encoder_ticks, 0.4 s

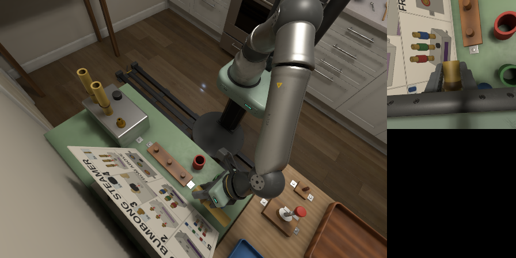R joints -28 39 5 86 -43 59 -26, 611 211 113, 33 -43 -84, -92 3 -38, 29. Torso joints 510. Camera 759 230 713, -42 -26 -87, -68 73 11
1726,2497,2107,3030,1555,2723,1749,29,510

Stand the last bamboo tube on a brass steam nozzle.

1806,2424,2120,3088,1627,2623,1767,0,510
